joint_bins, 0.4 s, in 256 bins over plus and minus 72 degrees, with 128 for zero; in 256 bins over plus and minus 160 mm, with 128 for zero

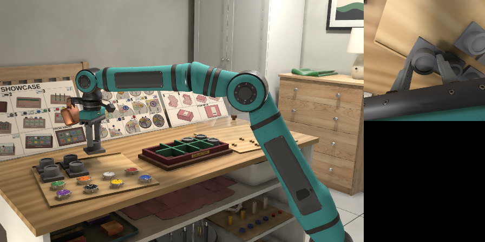R joints -9 25 69 0 86 -2, 899 126 90, 0 0 -100, -18 98 0, 47. Base. Camera 47 1175 485, 42 -88 -23, -90 -43 1

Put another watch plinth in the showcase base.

134 114 147 128 123 118 100 128 128 128
